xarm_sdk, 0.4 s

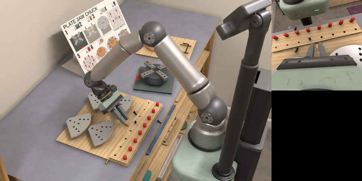R 401 63 45, -72 11 -68, 15 99 -1, 17. Base. Camera -130 1112 1205, 32 -70 -65, -91 -42 0
arm.set_servo_cartesian([401.3, 62.7, 45.1, -179.4, -47.0, 170.8])
arm.set_gripper_position(128)
base.move(0.0, 0.0, 0.0)

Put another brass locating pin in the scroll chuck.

arm.set_servo_cartesian([401.3, 61.6, 41.8, -179.6, -46.8, 170.9])
